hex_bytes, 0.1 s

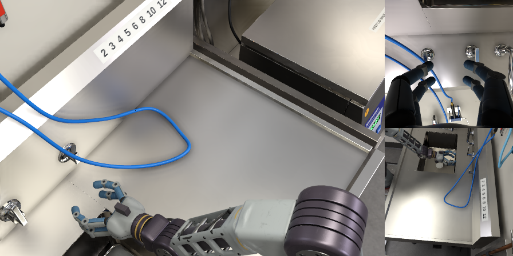R -242 1052 512, -81 28 51, -54 -3 -84, 58, tips 18 -37 146, 18 37 147, -18 37 146, -18 -37 147. Camera 1189, 0 82 57, 100 0 0

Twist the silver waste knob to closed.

7FC7FF7F67F77F87FD887800800800800800800800800800800800800
